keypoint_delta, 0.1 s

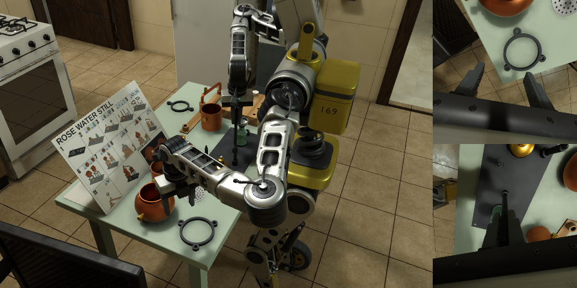R 72 787 1140, 0 100 0, -100 0 -7, 11. L -107 796 722, 0 100 0, 88 0 48, 66. Base. Camera 945, 0 62 78, 100 0 0

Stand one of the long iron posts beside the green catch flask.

R500501500489500500511500502 L500500500 B500500500
